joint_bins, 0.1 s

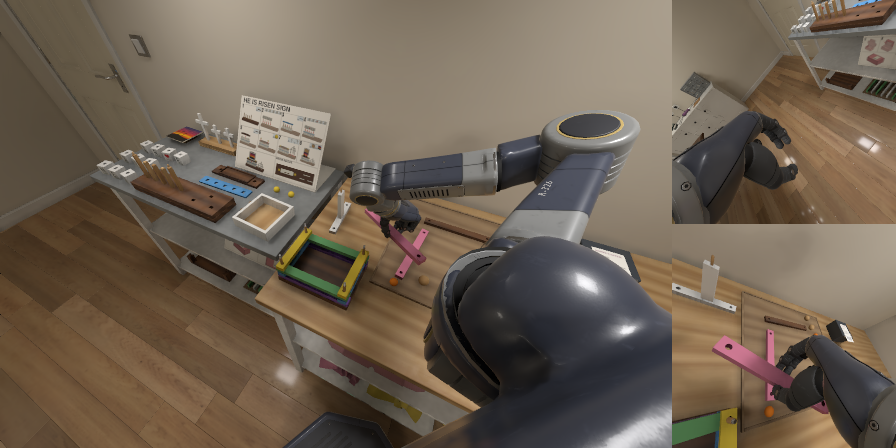R joints 70 100 -108 109 67 -95 134, 384 -425 157, -1 0 -100, -7 -100 0, 19, tips 14 29 124, 24 62 125, 7 63 125, -10 42 56, -22 42 51. L joints 87 56 -49 118 58 -102 12, 386 410 251, 0 0 -100, -99 -17 0, 32, tips 15 -23 124, 23 -70 125, 7 -70 125, -10 -40 66, -22 -39 59. Torso joints 609. Base. Head -34 46. Camera 99 -46 651, 57 -39 -72, -56 -83 0

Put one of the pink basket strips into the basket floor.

115 127 128 125 124 132 119 10 128 128 128 128 128 128 128 128 128 128 128 128 128 128 128 128 128 128 128 128 128 128 86 128 128 128 128 128 128 128 128 128 128 128 128 128 128 128 128 128 128 128 128 128
